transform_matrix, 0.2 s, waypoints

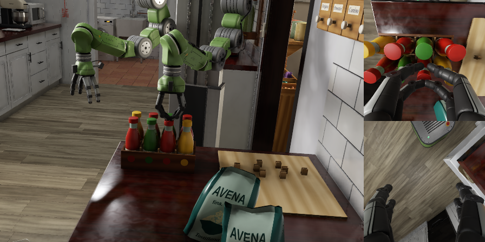R 415 -351 165, 0 0 -100, 49 87 0, 126, tips 18 -74 147, 18 74 147, -18 74 147, -18 -74 147. L 581 82 187, 4 0 -100, -25 97 -1, 4, tips 18 12 144, 18 -8 145, -18 -4 139, -18 7 139. Base. Camera 1736 460 604, -91 -26 -33, -30 95 6
right matrix: -0.872 0.490 0.004 0.415 0.490 0.872 -0.001 -0.351 -0.004 0.002 -1.000 0.165; gripper: 0.126; thumb: 0.018 -0.074 0.147; index: 0.018 0.074 0.147; middle: -0.018 0.074 0.147; ring: -0.018 -0.074 0.147
left matrix: -0.967 -0.253 0.041 0.581 -0.253 0.967 0.005 0.082 -0.041 -0.006 -0.999 0.187; gripper: 0.004; thumb: 0.018 0.012 0.144; index: 0.018 -0.008 0.145; middle: -0.018 -0.004 0.139; ring: -0.018 0.007 0.139
base: 0.000 0.000 0.000

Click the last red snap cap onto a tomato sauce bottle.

right matrix: -0.871 0.491 0.002 0.417 0.491 0.871 -0.001 -0.351 -0.002 0.000 -1.000 0.164
left matrix: -0.968 -0.252 0.001 0.576 -0.252 0.968 0.004 0.083 -0.002 0.004 -1.000 0.165; gripper: 0.000; thumb: 0.018 -0.008 0.132; index: 0.018 0.019 0.125; middle: -0.018 0.017 0.127; ring: -0.018 -0.015 0.127
